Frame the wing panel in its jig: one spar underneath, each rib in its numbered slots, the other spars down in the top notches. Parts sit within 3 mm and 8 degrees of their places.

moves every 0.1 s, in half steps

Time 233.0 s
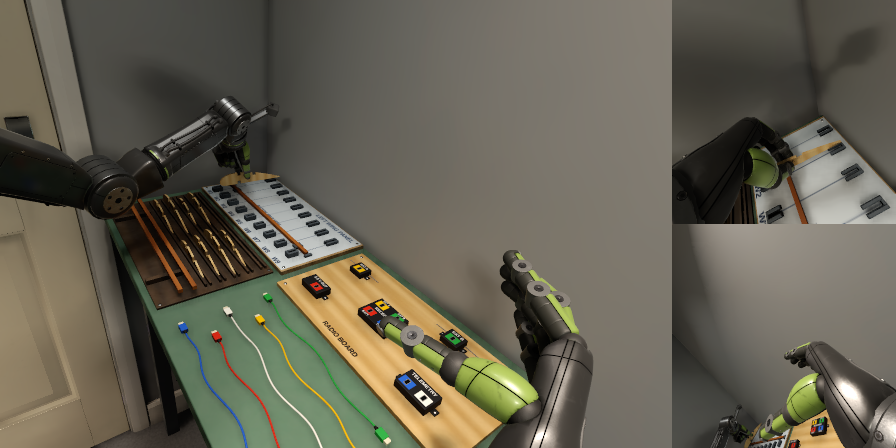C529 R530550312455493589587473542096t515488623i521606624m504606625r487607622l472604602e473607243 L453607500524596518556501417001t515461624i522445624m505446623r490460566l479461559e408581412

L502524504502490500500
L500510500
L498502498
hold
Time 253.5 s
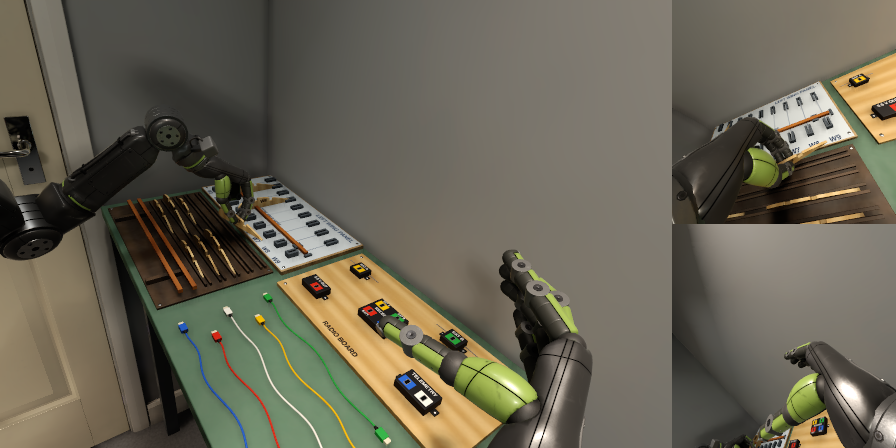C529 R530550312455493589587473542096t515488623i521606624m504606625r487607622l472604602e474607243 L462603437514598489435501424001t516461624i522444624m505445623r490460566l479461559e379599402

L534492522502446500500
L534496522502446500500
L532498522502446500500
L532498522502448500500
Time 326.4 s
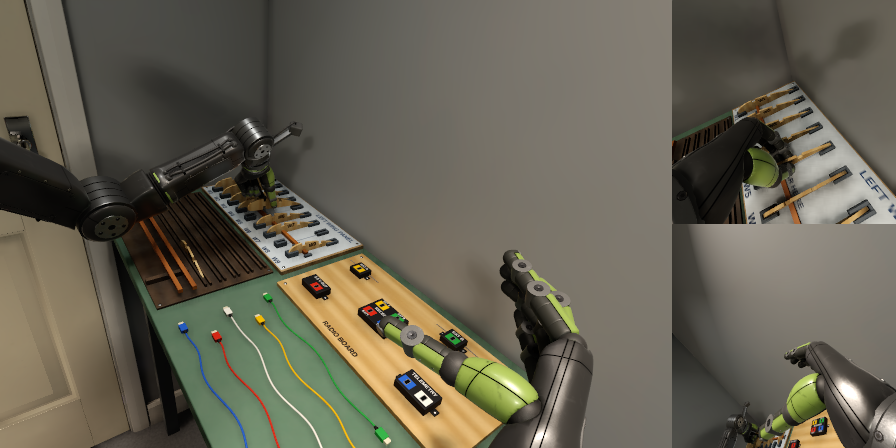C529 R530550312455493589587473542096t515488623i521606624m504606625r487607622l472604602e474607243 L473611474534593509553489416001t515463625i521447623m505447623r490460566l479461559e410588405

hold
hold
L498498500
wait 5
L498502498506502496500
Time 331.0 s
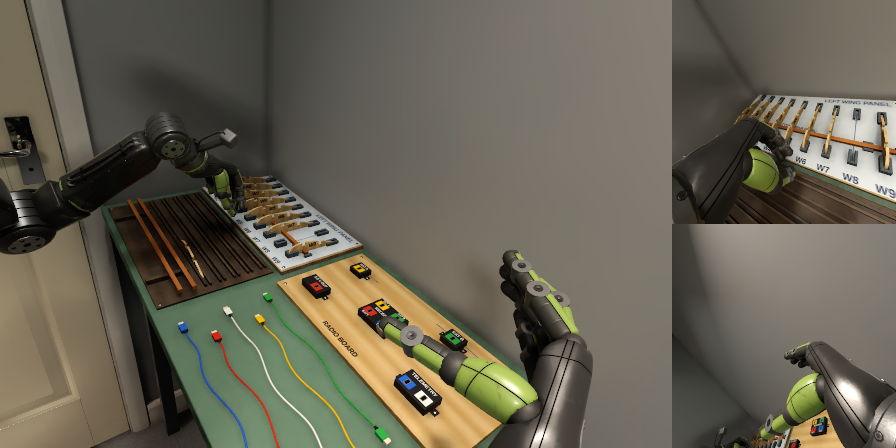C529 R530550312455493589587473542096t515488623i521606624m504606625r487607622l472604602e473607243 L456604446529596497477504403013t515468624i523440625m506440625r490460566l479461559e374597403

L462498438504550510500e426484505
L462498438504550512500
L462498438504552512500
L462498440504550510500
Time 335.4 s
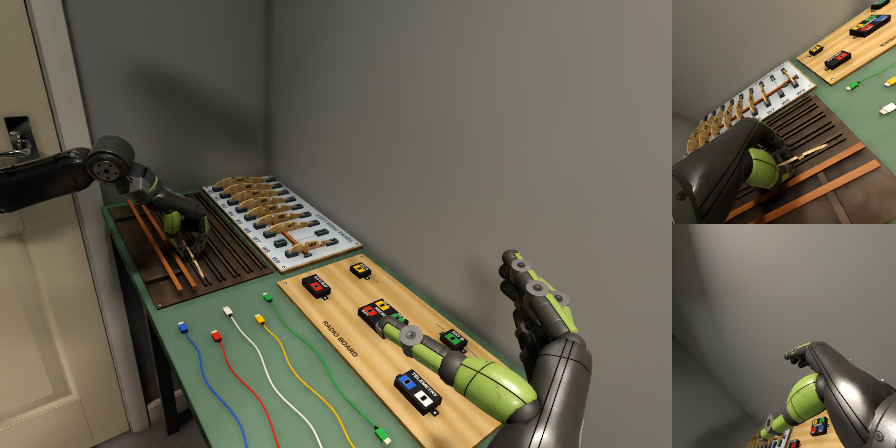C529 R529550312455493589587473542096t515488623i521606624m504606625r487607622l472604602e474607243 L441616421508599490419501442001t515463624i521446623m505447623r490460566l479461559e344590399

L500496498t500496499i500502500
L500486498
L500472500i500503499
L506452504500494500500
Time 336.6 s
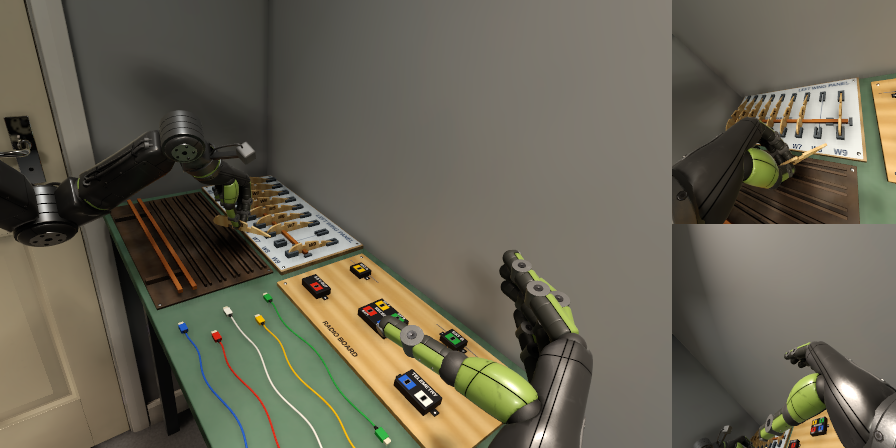C529 R530550312455493589587473542096t515488623i521606624m504606625r487607622l472604602e474607243 L465603433512599496475499403001t515463625i521447623m505447622r490460566l479461559e384595407

L562496528500446500500
L562498526500446500500
L562498526500446500500
L562498528500446500500
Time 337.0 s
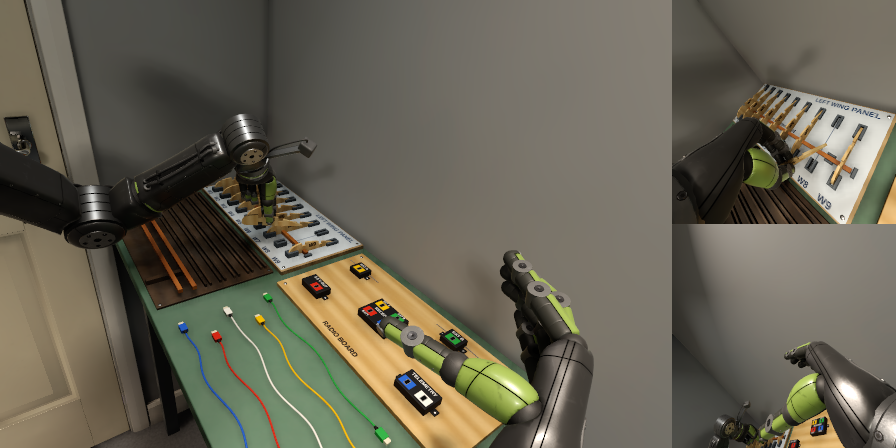C529 R530550312455493589587473542096t515488623i521606624m504606625r487607622l472604602e474607243 L479602439513599500517498401001t515463625i521447623m505447622r490460566l479461559e407591403

L562500528500448500500
L558506526502450500500
L548516524502456500500
L532530516500470500500
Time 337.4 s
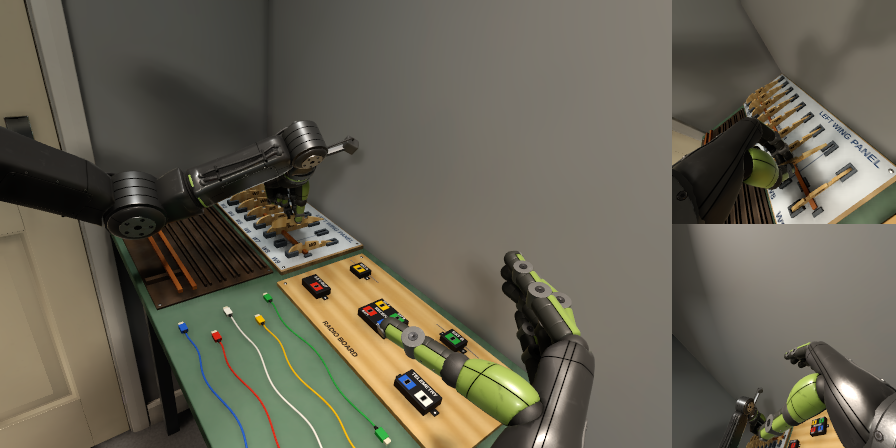C529 R530550312455493589587473542096t515488623i521606624m504606625r487607622l472604602e474607243 L491605445511599505550499414001t515463625i521447623m505447622r490460566l479461559e427582399

L516536510500484498500
L504526506500492498500
L500512502
L498504500
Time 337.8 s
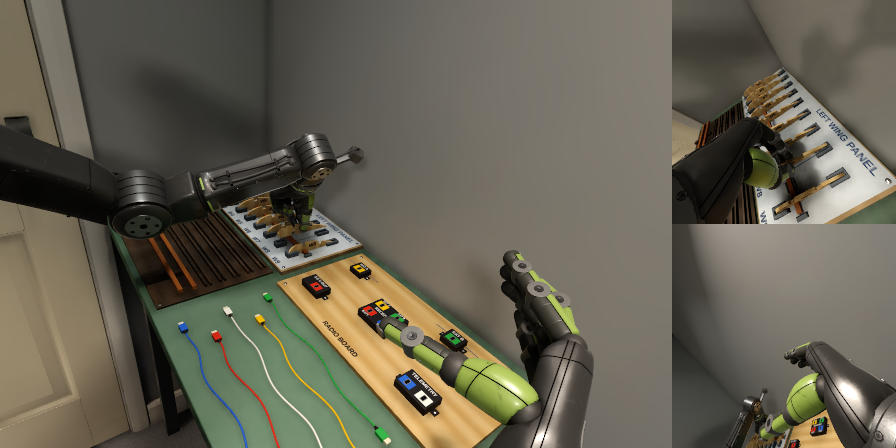C529 R530550312455493589587473542096t515488623i521606624m504606625r487607622l472604602e473607243 L493610446512599505555498416001t515463625i521447623m505447622r490460566l479461559e431580396

hold
hold
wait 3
L494500502
hold
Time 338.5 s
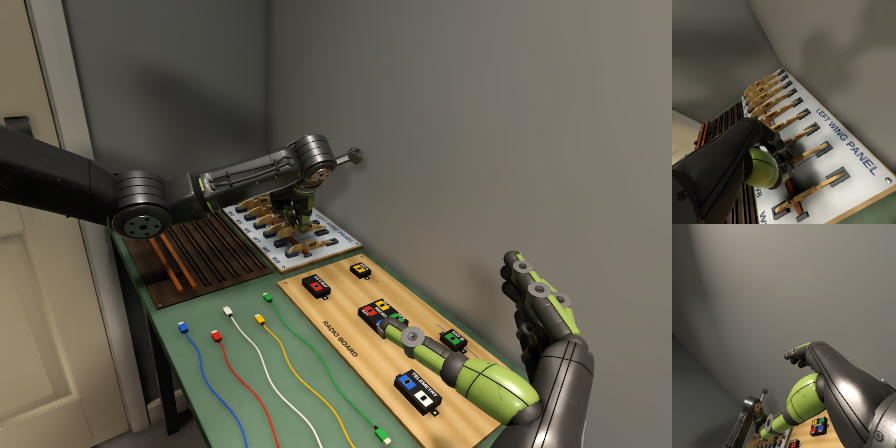C529 R530550312455493589587473542096t515488623i521606624m504606625r487607622l472604602e473607243 L493610446512599505555498416001t515463625i521447623m505447622r490460566l479461559e430580396

hold
hold
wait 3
L498500500494496498500
L498502500488492496500
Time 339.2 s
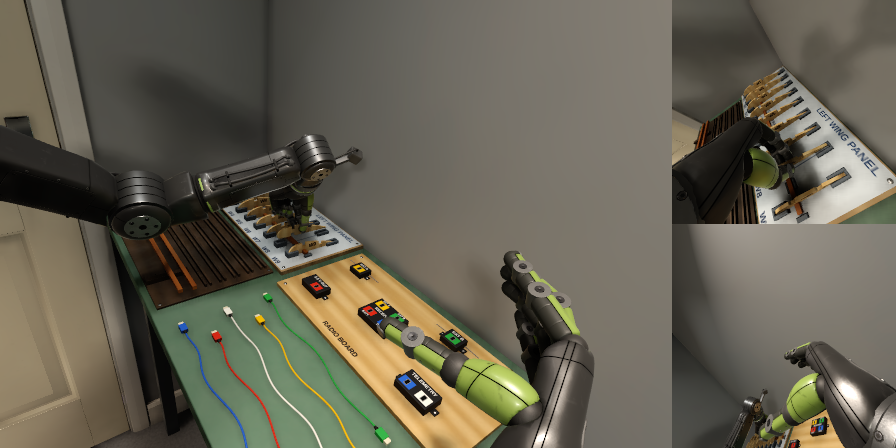C529 R530550312455493589587473542096t515488623i521606624m504606625r487607622l472604602e474607243 L493611446512599504556496417001t515463625i521447623m505447622r490460566l479461559e431580396

L498502500488494496500
hold
L498500500496498500500
L498502500496498504500
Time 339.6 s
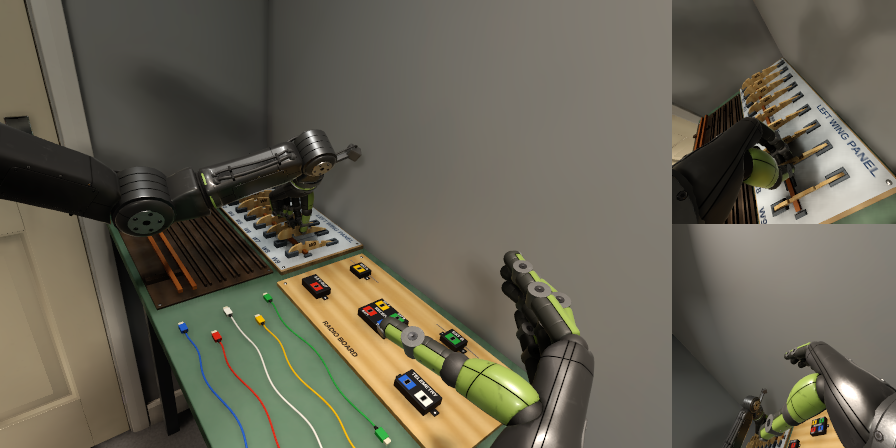C529 R530550312455493589587473542096t515488623i521606624m504606625r487607622l472604602e474607243 L493611446513599498558491419001t515463625i521447623m505447622r490460566l479461559e432578397

L498502502
L498502502498500504500
L498502504498500502500
L498502502500502498500
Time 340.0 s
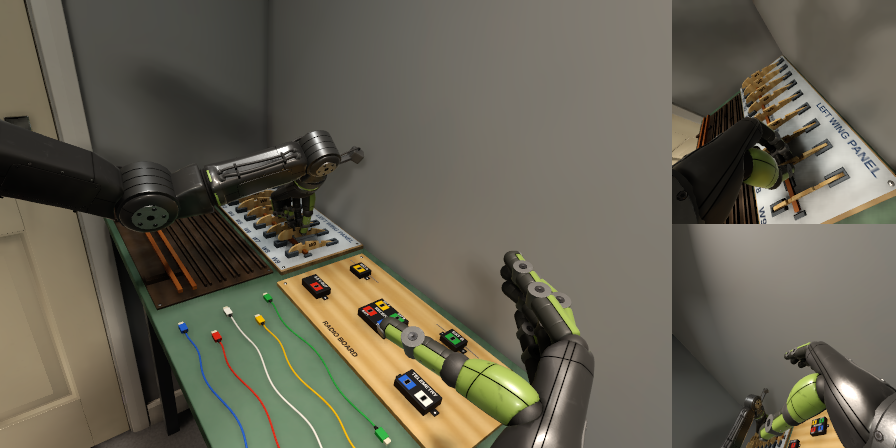C529 R530550312455493589587473542096t515488623i521606624m504606625r487607622l472604602e473607243 L493612446511599496559491420001t515463625i521447623m505447622r490460566l479461559e433576397

L496504502502504496500
L494504502502506496500
L494502500502504496500
L494502500502502496500
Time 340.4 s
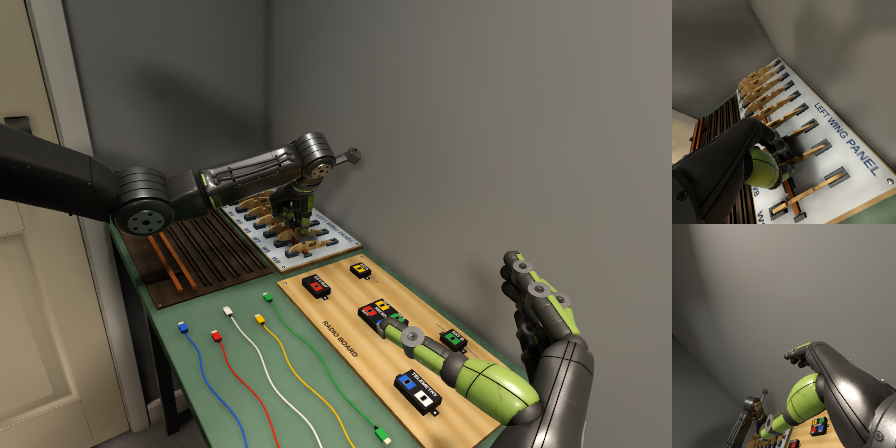C529 R530550312455493589587473542096t515488623i521606624m504606625r487607622l472604602e473607243 L493613446513599497556490418001t515463625i521447623m505448622r490460566l479461559e431579397

L494504498504498496500
L496506498504496496500
L496508498502496496500
L496508498502498496500
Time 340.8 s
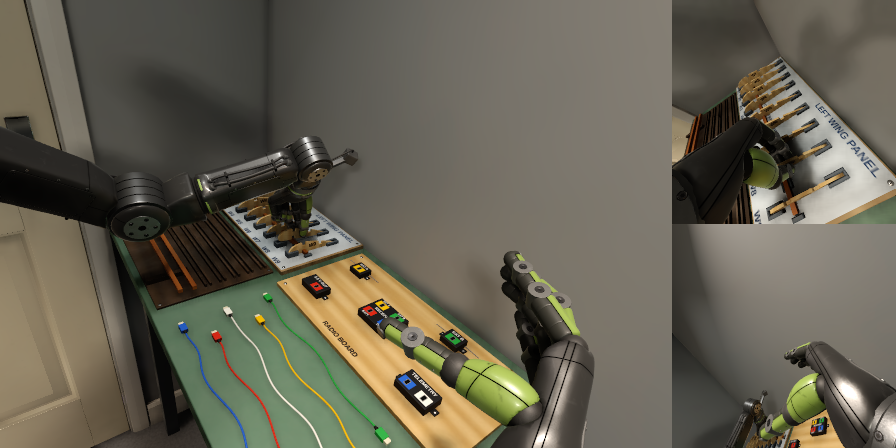C529 R530550312455493589587473542096t515488623i521606624m504606625r487607622l472604602e474607243 L493614446516599500557491418001t515463625i521448623m505448622r490460566l479461559e430581396

hold
hold
hold
hold
L498496500
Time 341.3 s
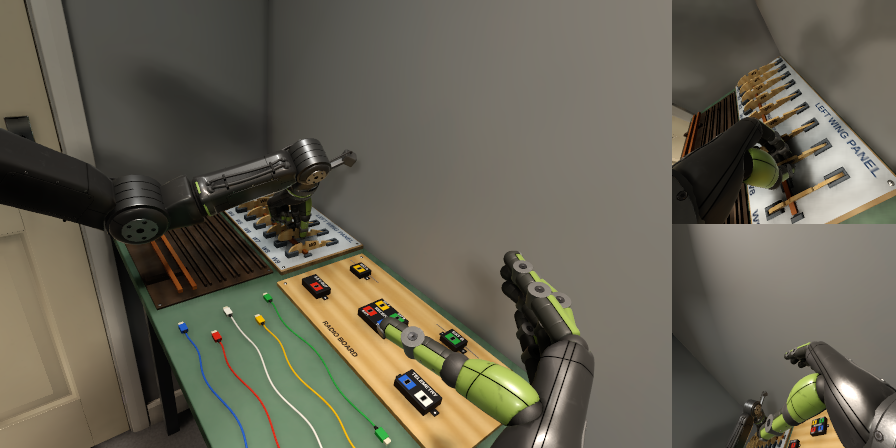C529 R530550312455493589587473542096t515488623i521606624m504606625r487607622l472604602e474607243 L493615446517598501557491418001t515463625i521448623m505448622r490460566l479461559e429582396

L498486500
L498478500
L498480502
L496488502
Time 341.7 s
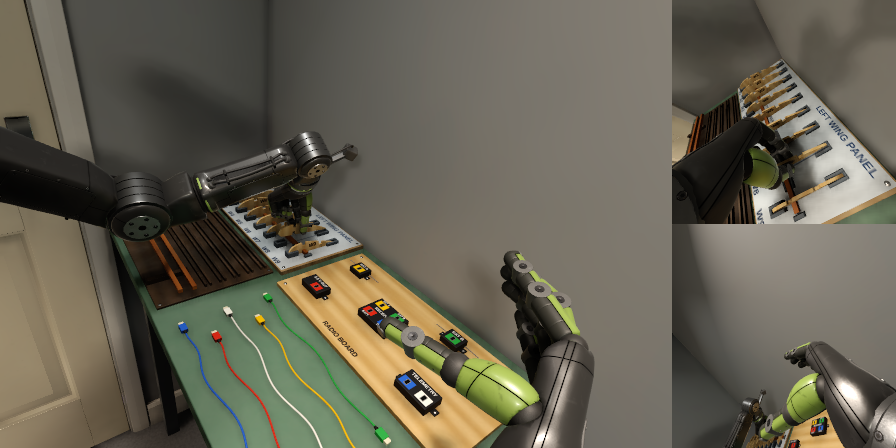C529 R530550312455493589587473542096t515488623i521606624m504606625r487607622l472604602e474607243 L493612446517599501557491418001t515464625i521448623m505448622r490460566l479461559e430581396

L496494500
hold
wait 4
L496502498506502496500e488508504
L496506496510504494500
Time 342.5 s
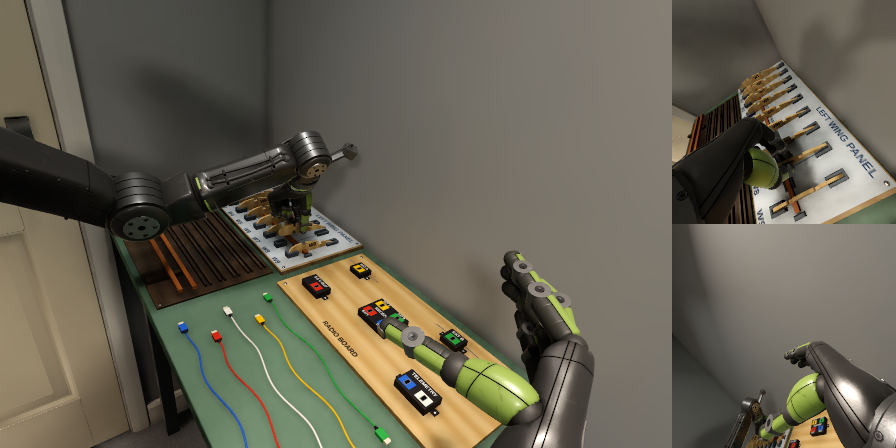C529 R530550312455493589587473542096t515488623i521606624m504606625r487607622l472604602e473607243 L493612446518598503557492418001t515464625i521448623m505448622r490460566l479461559e429582397

L496504496508502494500
L498502496
L498500500498500500500
L498500500496500504500
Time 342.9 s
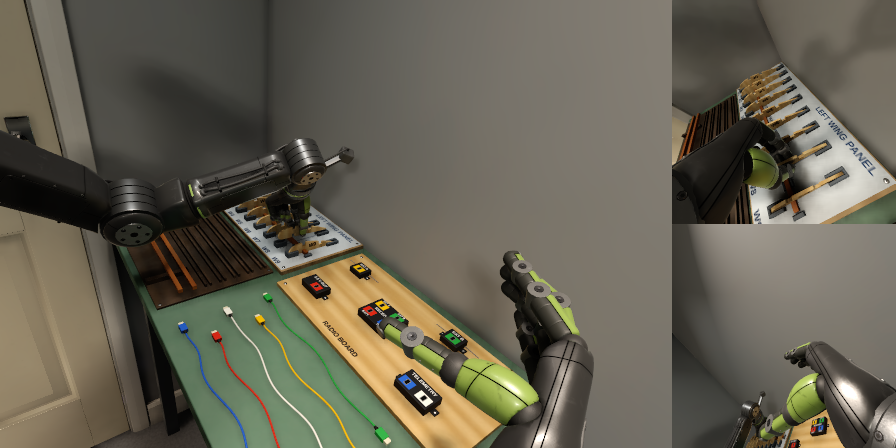C529 R530550312455493589587473542096t515488623i521606624m504606625r487607622l472604602e473607243 L493613445520598505556493417001t515464625i521448623m505448622r490460566l479461559e427584396

L498500502496500506500
L498502502
L498504502
L498504502500504498500
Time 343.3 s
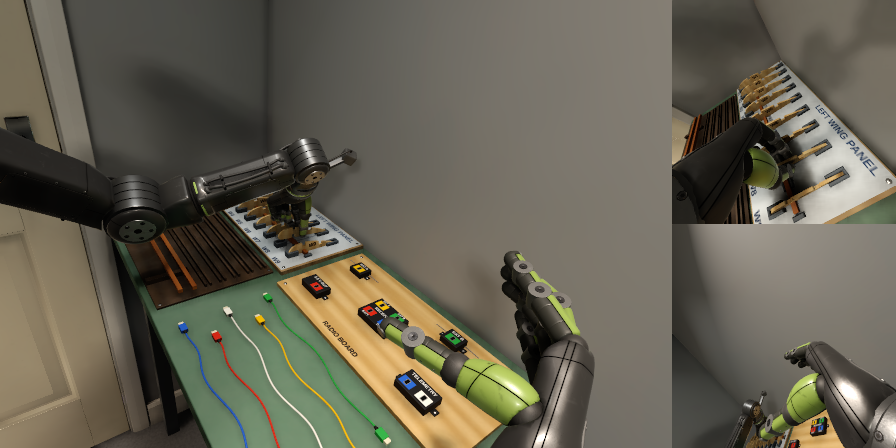C529 R530550312455493589587473542096t515488623i521606624m504606625r487607622l472604602e473607243 L493614446518598503556493417001t515464625i521448623m505448622r490460566l479461559e428582397

L498502502502506496500
L494502502502504496500
L494502502502504496500
L494502500502502496500
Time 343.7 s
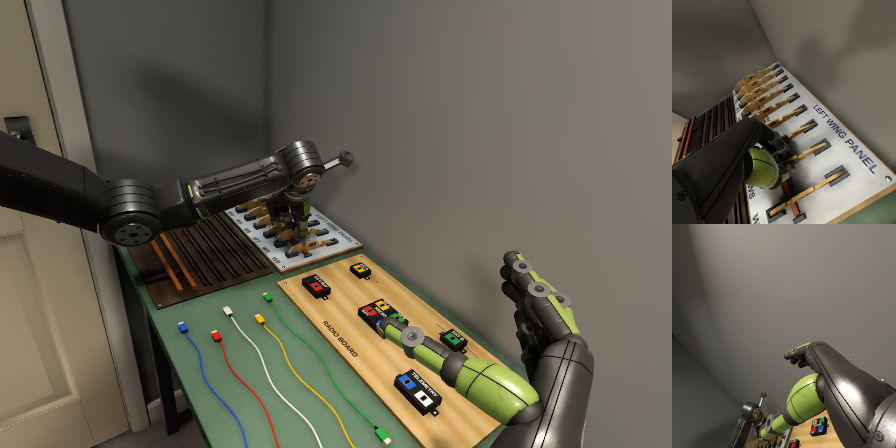C529 R530550312455493589587473542096t515488623i521606624m504606625r487607622l472604602e473607243 L493614446520598504552493415001t515464625i521448623m505448622r490460566l479461559e426584397

L496504498504498496500
L498504498504496496500
L498502498502496498500
L498498500500498500500
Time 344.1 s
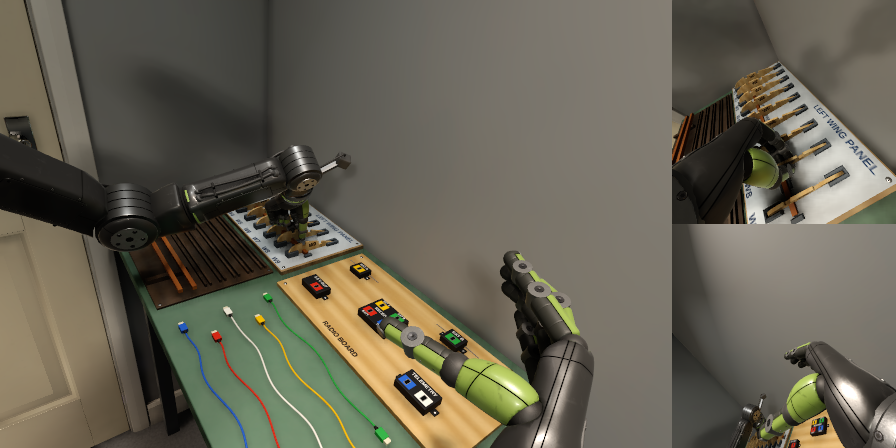C529 R530550312455493589587473542096t515488623i521606624m504606625r487607622l472604602e473607243 L493616446522597507554493416001t515464625i521448623m505448622r490460566l479461559e425586396

hold
hold
L498498500
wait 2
L496498502492500496500
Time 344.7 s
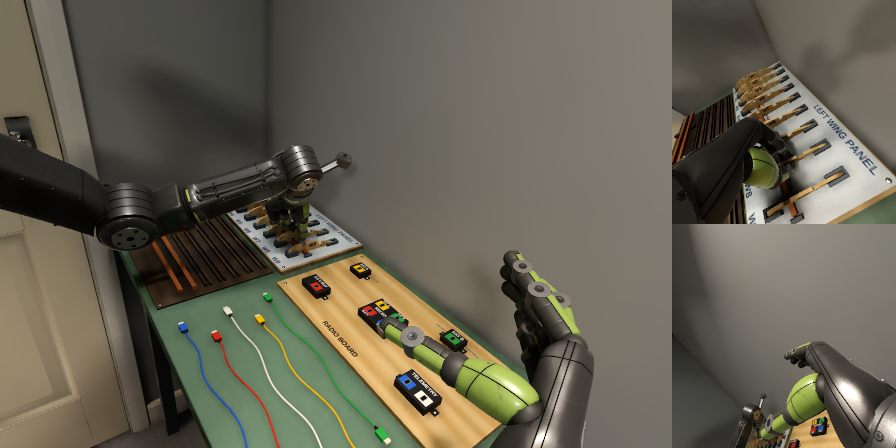C529 R530550312455493589587473542096t515488623i521606624m504606625r487607622l472604602e473607243 L493615446522597507554493416001t515464625i521448623m505448622r490460566l479461559e425586396

L496496504488502492500
L496498504492502492500
hold
L496500500498500500500
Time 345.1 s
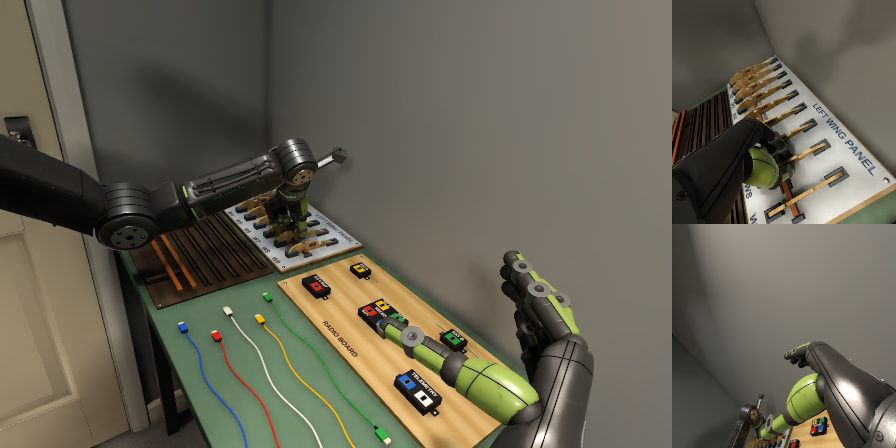C529 R530550312455493589587473542096t515488623i521606624m504606625r487607622l472604602e473607243 L493615446527596501553486416001t515464625i521448623m505448622r490460566l479461559e424586397

L498500500
hold
L498498498502498500500
L498496498502498498500
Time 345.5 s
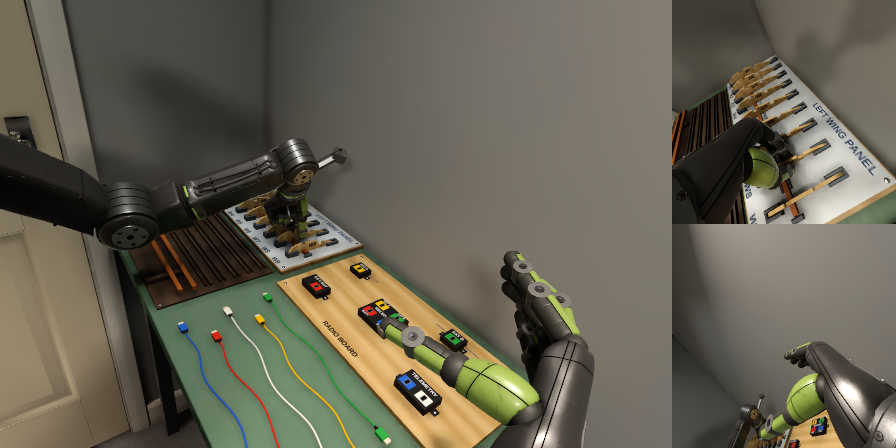C529 R530550312455493589587473542096t515488623i521606624m504606625r487607622l472604602e473607243 L493616446526597501554486417001t515464625i521448623m505448622r490460566l479461559e424586397

L496498498502498496500
L496498498
hold
hold
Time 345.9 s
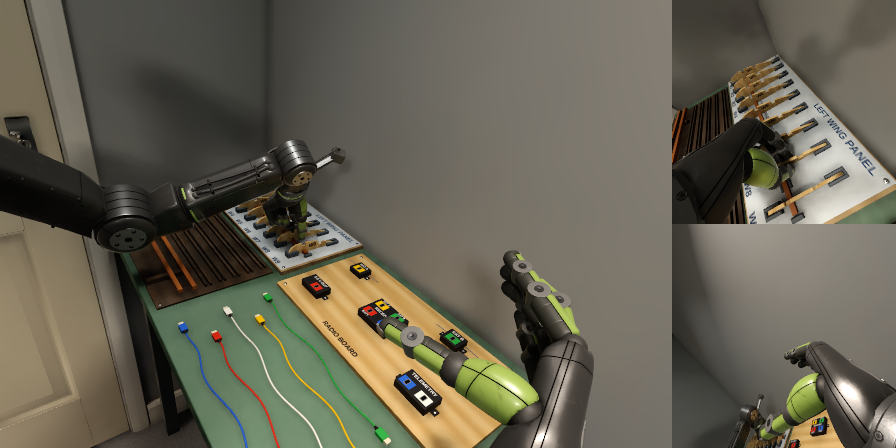C529 R530550312455493589587473542096t515488623i521606624m504606625r487607622l472604602e473607243 L492616446528596502554486417001t515464625i521448623m505448622r490460566l479461559e424587396

hold
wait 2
L500498500
hold
hold
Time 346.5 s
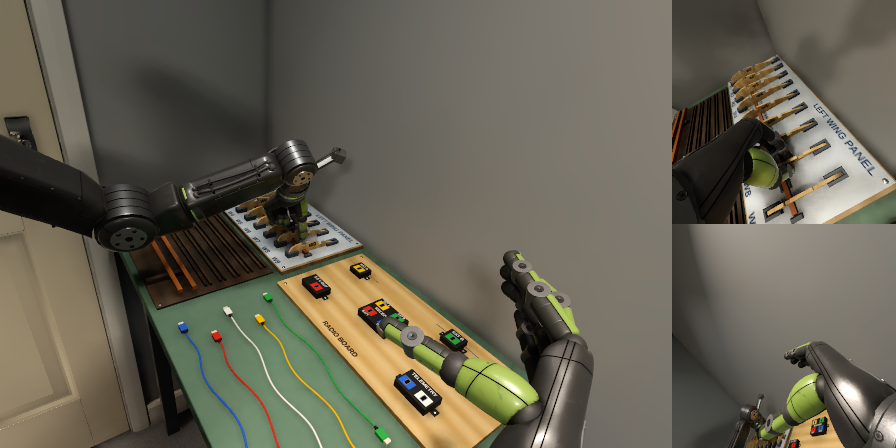C529 R530550312455493589587473542096t515488623i521606624m504606625r487607622l472604602e473607243 L493616446528596502554486417001t515463625i521448623m505448622r490460566l479461559e424586396

hold
L498496498t500498500i500501500m500501500
Lt501500500i500501500m500501500
Lt500502500i500498500m500498500
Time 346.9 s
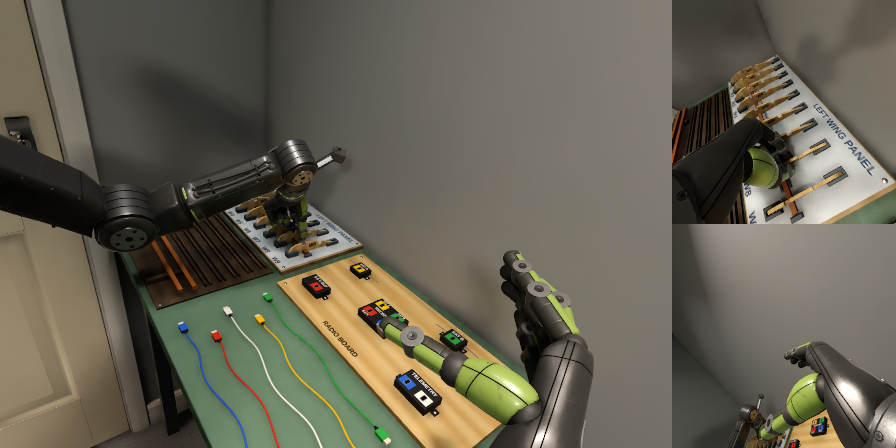C529 R530550312455493589587473542096t515488623i521606624m504606625r487607622l472604602e473607243 L493615446528596502554486417001t515464625i521447624m505447623r490460566l479461559e424586396

L498494500t500503500i500497500m500497500
L498484500
L494472500500502500500t500502499
L482456498502510502500i501498501m501497501
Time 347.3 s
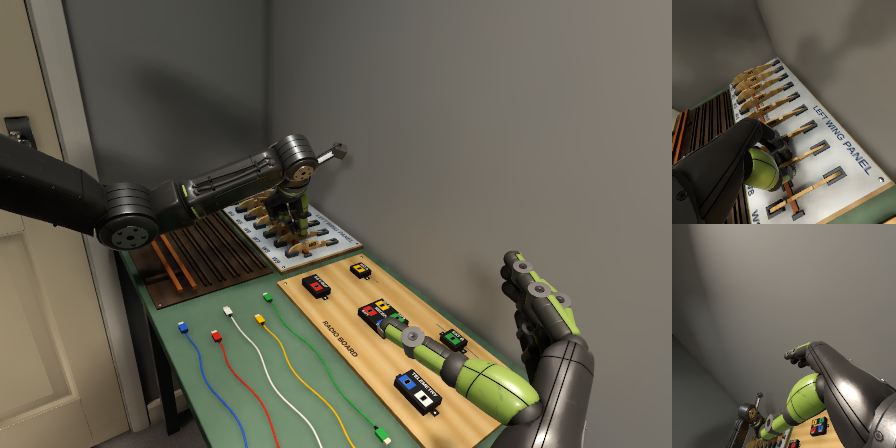C529 R530550312455493589587473542096t515488623i521606624m504606625r487607622l472604602e473607243 L493612446528596501553486417007t515467625i521444624m505444623r490460566l479461559e424586397

L466446494504520502500i502497502m501496502
L444460490506534504500i502496501
L426480485506548506500m500498501e412534527
L418492481508554508500i501498500e396534527
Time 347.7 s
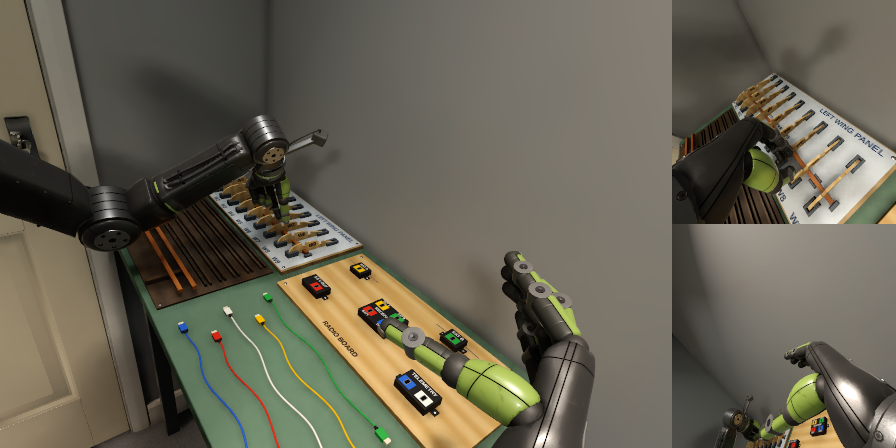C529 R530550312455493589587473542096t515488623i521606624m504606625r487607622l472604602e473607243 L481604443525597499531491405011t515467624i523440625m506441625r490460566l479461559e411591401

L418498481508554508500m500499501e392528523
L418500481508554506500e388518519
L420498481508554506500
L420498483508554506500
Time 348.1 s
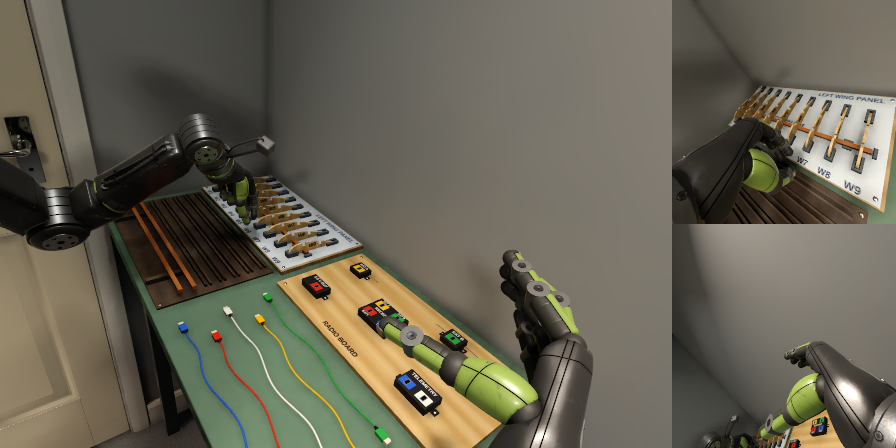C529 R530550312455493589587473542096t515488623i521606624m504606625r487607622l472604602e473607243 L463604439518598497491499400013t515467624i524440625m506439626r490460566l479461559e386595406

L418498481508554506500
L418498481508554506500
L418498481506554508500
L418498481506554508500
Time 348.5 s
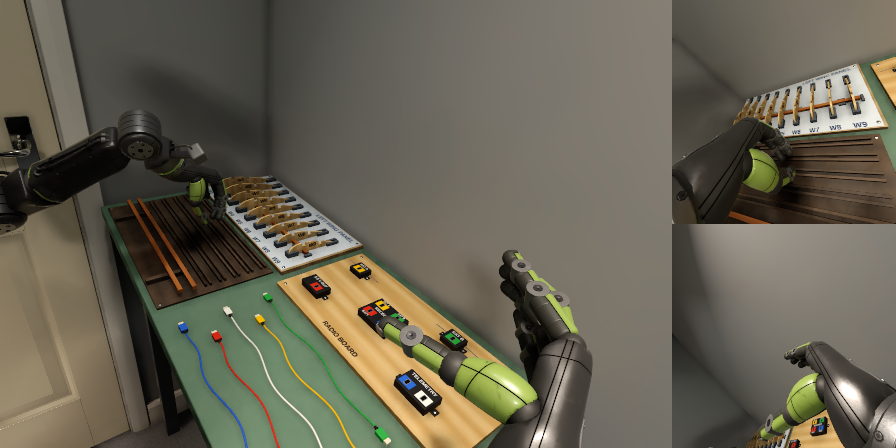C529 R529550312455493589587473542096t515488623i521606624m504606625r487607622l472604602e474607243 L445604435511599498451503413013t515467624i524440625m506439626r490460566l479461559e358590407

L420500479508552506500
L426504479508550506500
L434510482506546506500
L452522488504534504500
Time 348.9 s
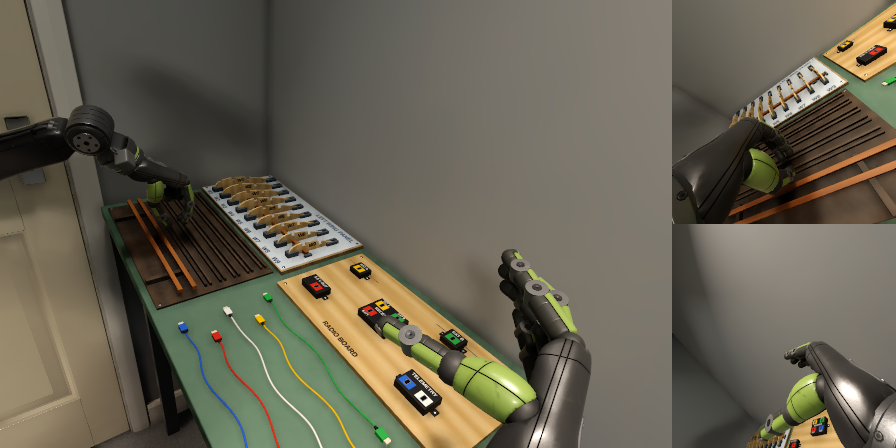C529 R529550312455493589587473542096t515488623i521606624m504606625r487607622l472604602e474607243 L429606431506600500422505438013t515467624i524440625m506439626r490460566l479461559e334579402

L470530494504520502500
L486524496502508502500
L494512498
L498504500
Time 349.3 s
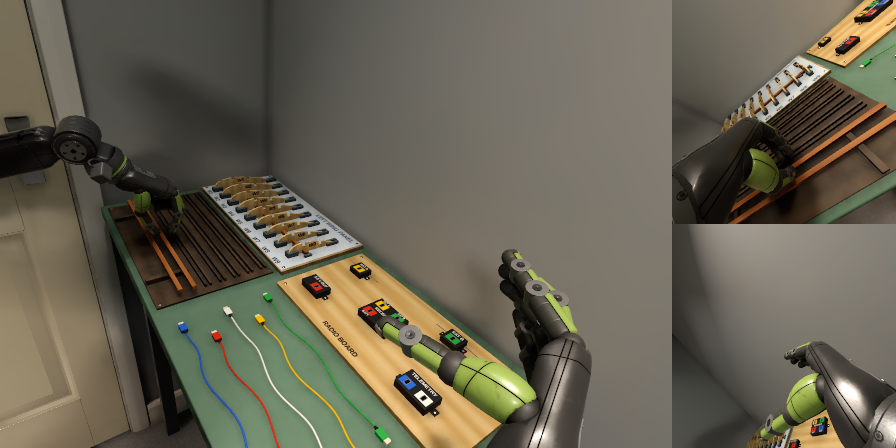C529 R529550312455493589587473542096t515488623i521606624m504606625r487607622l472604602e474607243 L425610430505600502416505446013t515467624i524440625m506439626r490460566l479461559e330578397

L500502500
hold
hold
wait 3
L502498498
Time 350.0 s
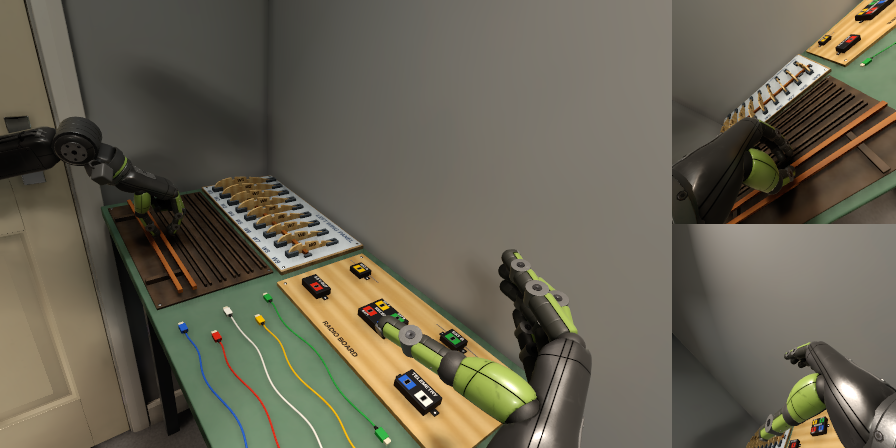C529 R529550312455493589587473542096t515488623i521606624m504606625r487607622l472604602e474607243 L425611430505600501416505446013t515467624i524440625m506439626r490460566l479461559e330578397

hold
hold
hold
L502504500
L504512500500502500500
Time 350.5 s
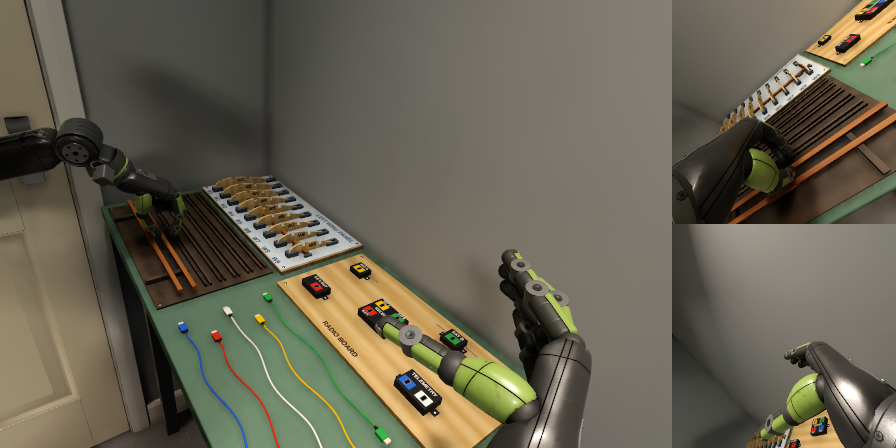C529 R529550312455493589587473542096t515488623i521606624m504606625r487607622l472604602e474607243 L425612430505600501416505446013t515467624i524440625m506439626r490460566l479461559e330578398

L504518500
L502520500
L500518500
L498512500
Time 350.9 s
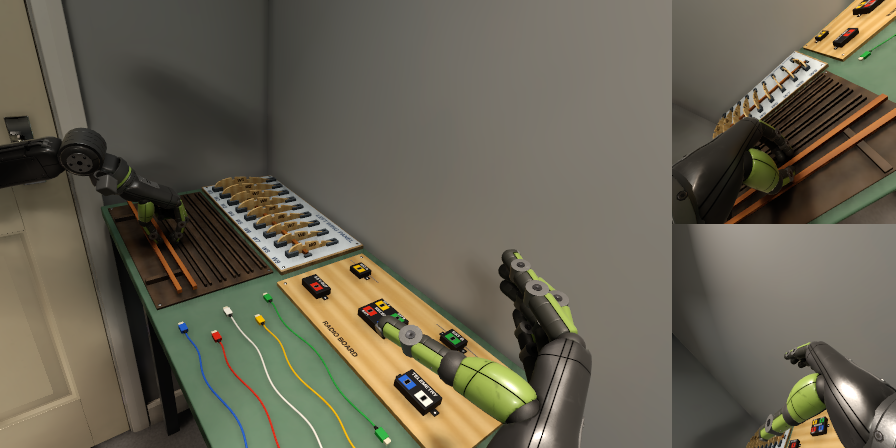C529 R529550312455493589587473542096t515488623i521606624m504606625r487607622l472604602e474607243 L426616430505600501416505447013t515467624i524440625m506439626r490460566l479461559e330580397

L498506498
L500502498
hold
L500500500
hold
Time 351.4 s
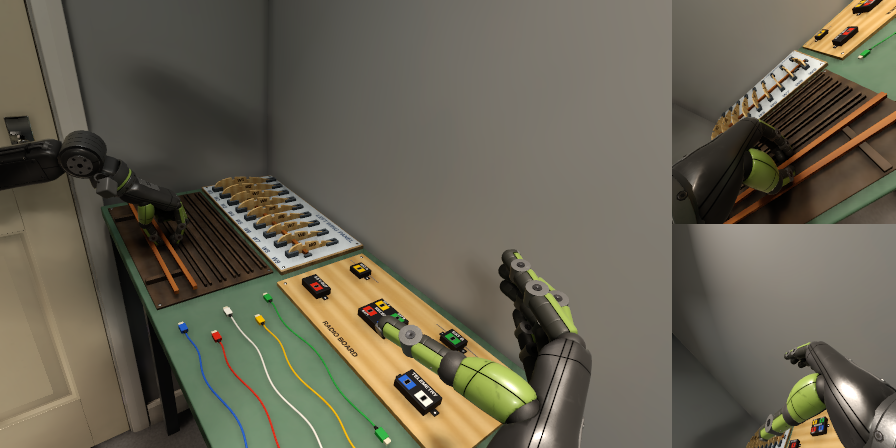C529 R529550312455493589587473542096t515488623i521606624m504606625r487607622l472604602e474607243 L426617430505600501416505447013t515467624i524440625m506439626r490460566l479461559e330580396

hold
hold
Lt500496501i500504501m500506500
hold
Lt500495500i500506500m500506500
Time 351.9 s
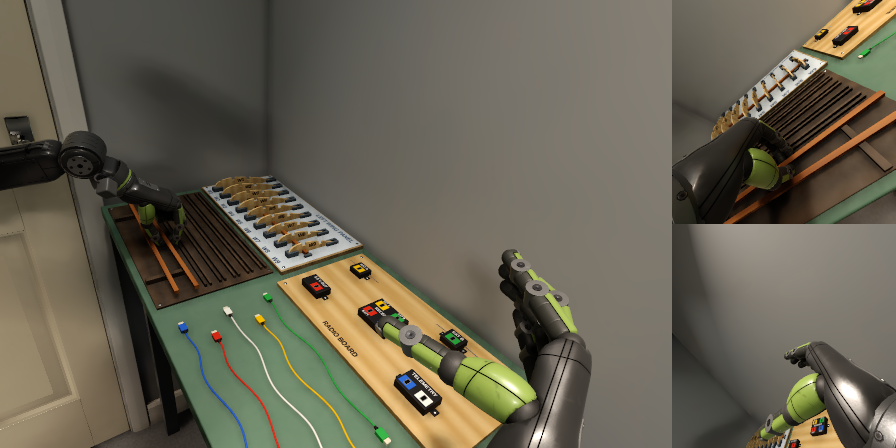C529 R529550312455493589587473542096t515488623i521606624m504606625r487607622l472604602e474607243 L426617430505600501416505447006t515465625i524443626m506444626r490460566l479461559e330580396

Li500507499
Lt500495499i499503499m500502499
Lt501491497i499504498m500503497r500500498l500500498
Lt501490497r500500497
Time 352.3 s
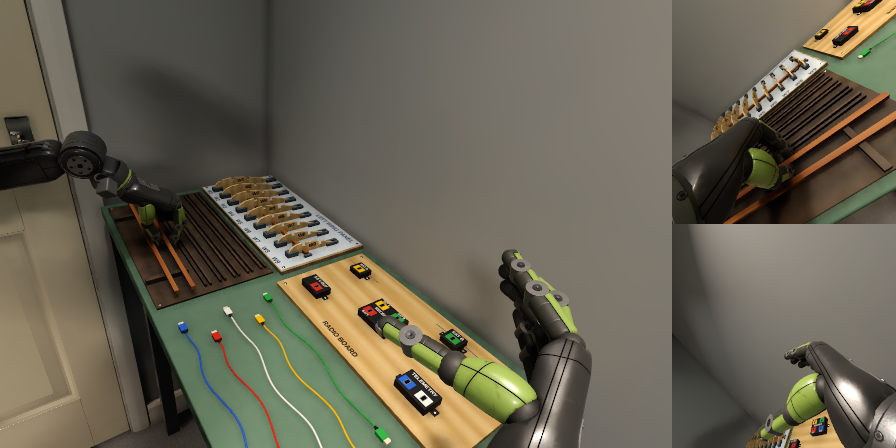C529 R529550312455493589587473542096t515488623i521606624m504606625r487607622l472604602e474607243 L426617430505600501416505446004t515464625i524445626m506445625r491460564l479461558e330580396

Lt501490497i499505498m500505498l501500497
Lr500500497
Lr500500497l501499498
Ll500500498
Lt501492498m500504499l501501500
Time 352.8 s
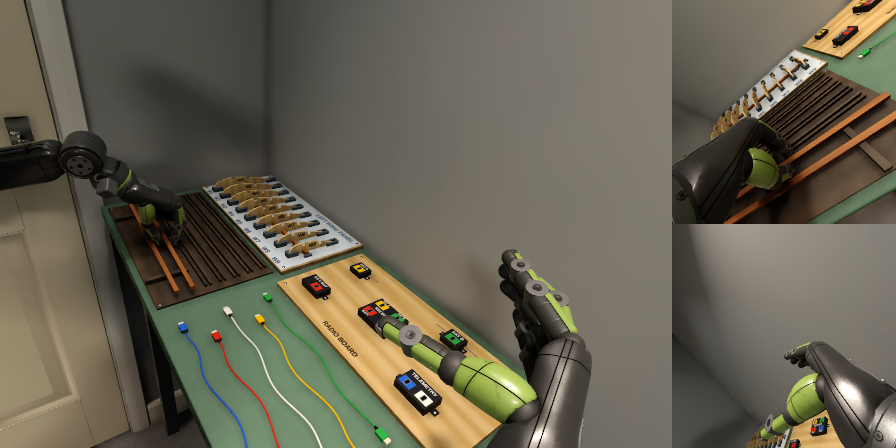C529 R529550312455493589587473542096t515488623i521606624m504606625r487607622l472604602e474607243 L426617430505600501416505447004t515464625i524445626m507445626r491460560l479461555e330580396

Ll501500501
Li499505499l501500501
Lm499504498r499500499
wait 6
L500486500
